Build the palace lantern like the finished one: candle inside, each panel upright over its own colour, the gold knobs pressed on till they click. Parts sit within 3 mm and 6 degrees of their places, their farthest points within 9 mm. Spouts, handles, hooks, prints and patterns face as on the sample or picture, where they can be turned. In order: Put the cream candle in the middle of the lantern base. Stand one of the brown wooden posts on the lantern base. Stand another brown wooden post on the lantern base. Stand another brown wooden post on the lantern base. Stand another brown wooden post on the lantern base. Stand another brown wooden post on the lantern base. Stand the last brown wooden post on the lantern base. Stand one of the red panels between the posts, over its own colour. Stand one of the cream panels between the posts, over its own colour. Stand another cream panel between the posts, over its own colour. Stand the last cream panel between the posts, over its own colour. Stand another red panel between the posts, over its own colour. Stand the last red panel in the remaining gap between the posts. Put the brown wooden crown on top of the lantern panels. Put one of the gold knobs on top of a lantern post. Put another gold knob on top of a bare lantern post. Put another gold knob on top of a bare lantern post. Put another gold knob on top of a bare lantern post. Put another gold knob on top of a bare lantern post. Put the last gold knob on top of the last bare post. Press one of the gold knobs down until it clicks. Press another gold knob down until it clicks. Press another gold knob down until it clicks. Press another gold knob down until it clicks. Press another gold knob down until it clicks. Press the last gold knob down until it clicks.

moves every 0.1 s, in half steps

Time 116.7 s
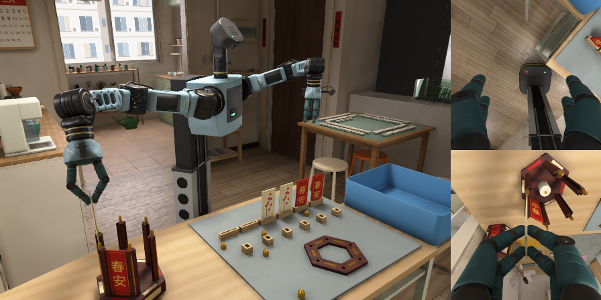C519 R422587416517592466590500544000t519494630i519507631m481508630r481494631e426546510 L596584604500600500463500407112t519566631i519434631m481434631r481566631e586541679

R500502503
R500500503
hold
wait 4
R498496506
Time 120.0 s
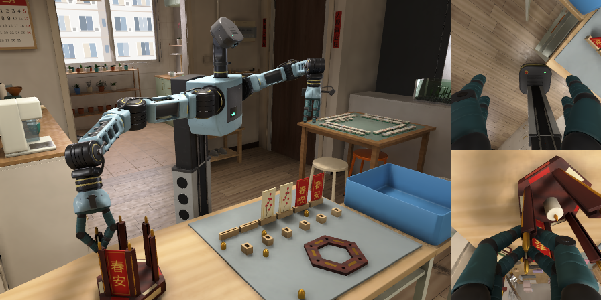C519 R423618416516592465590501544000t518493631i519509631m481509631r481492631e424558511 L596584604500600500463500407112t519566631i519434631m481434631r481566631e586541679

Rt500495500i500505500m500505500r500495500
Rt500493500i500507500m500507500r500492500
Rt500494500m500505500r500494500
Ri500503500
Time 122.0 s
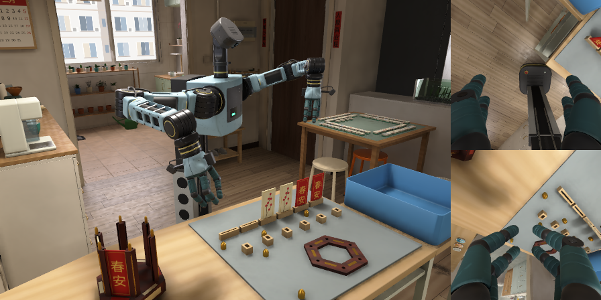C519 R493606452536593490525501597019t518482631i519517631m481517631r481483631e421550515 L596584604500600500463500407112t519566631i519434631m481434631r481566631e586541679

R623510606501434498500e527508462
R619510613501436498500e533508457
R615512618501436498500e536510454
R611512623501436498500e543510450
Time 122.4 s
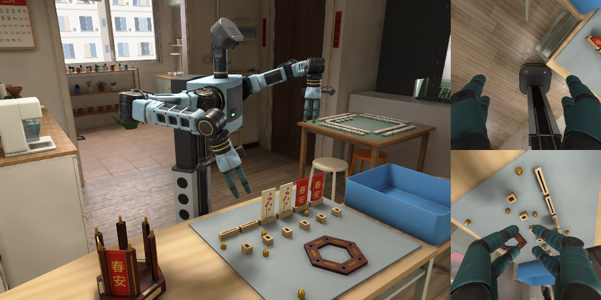C519 R514608471537593504486501599019t518482631i519517631m481517631r481483631e426552508 L596584604500600500463500407112t519566631i519434631m481434631r481566631e586541679

R607512624501438498500e553514443
R602514628501442498500
R591520624501448498500
R570534601501460498500
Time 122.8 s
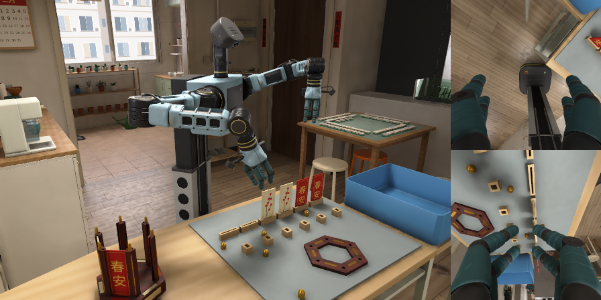C519 R531611492533593516454501589019t518482631i519517631m481517631r481483631e436554498 L596584604500600500463500407112t519566631i519434631m481434631r481566631e586541679

R546542573501474498500
R523532541501486498500
R507516519
hold
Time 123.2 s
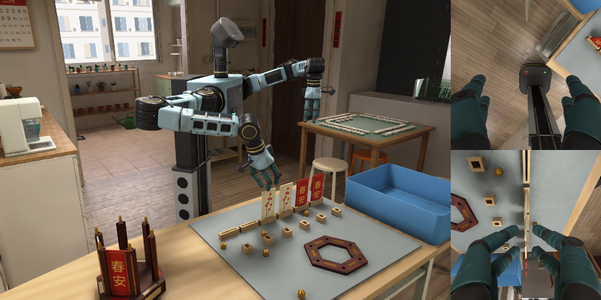C519 R535616499532593520446500584019t518482631i519517631m481517631r481483631e442555494 L596584604500600500463500407112t519566631i519434631m481434631r481566631e586541679

hold
hold
R500520500
R500538500
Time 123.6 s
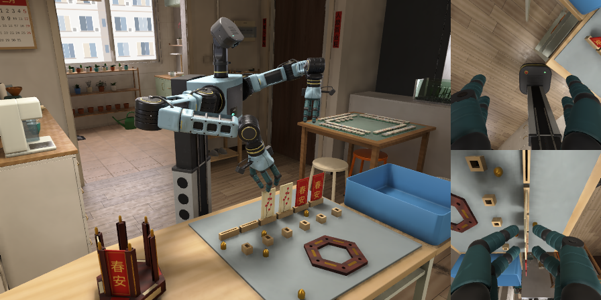C519 R536618499532593520446500584019t518482631i519517631m481517631r481483631e442555494 L596584604500600500463500407112t519566631i519434631m481434631r481566631e586541679

R499546502
R499540502
R499524502
hold
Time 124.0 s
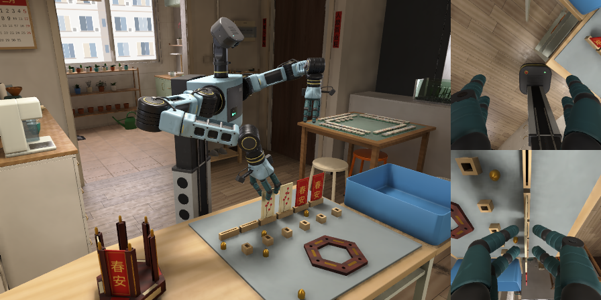C519 R536625499532593520446500584019t518482631i519517631m481517631r481483631e444555493 L596584604500600500463500407112t519566631i519434631m481434631r481566631e586541679

hold
hold
R500500503t500504500i500494500m500496500r500505500
hold
Rt500504500m500496500r500505500
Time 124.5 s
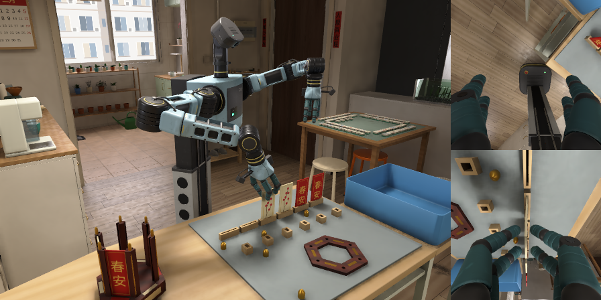C519 R536625499532593520446500584011t518486631i519513631m481514631r481486631e444555493 L596584604500600500463500407112t519566631i519434631m481434631r481566631e586541679

R497500503t500504500i500494500m500496500r500505500
Rt500504500i500494500m500496500r500505500
Rt500504500i500494500m500496500r500505500
Rt500504500i500494499m500496500r500505500
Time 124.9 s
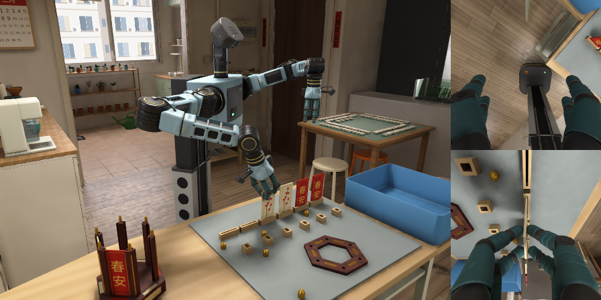C519 R536625499532593520446500584002t518490631i519508632m481510631r481491631e444555493 L596584604500600500463500407112t519566631i519434631m481434631r481566631e586541679

Rt500504500i500499499m500496500r500501500
Rt500505500m500496500
Rt500499500i500499499m500496500
Rt500504498i500490496m500494497r500509496
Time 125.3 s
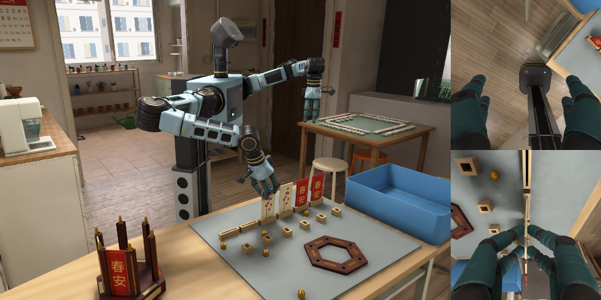C519 R536625499532593520446500584001t518492631i519509632m481508631r481491632e444555493 L596584604500600500463500407112t519566631i519434631m481434631r481566631e586541679

R499494502t500508495i500482492m500488493r500516492
R499470502t500513494i500478489m500483490r500522489
R494442498500502500500t500512494i500480490r500520490
R474420478500516500500e464494524
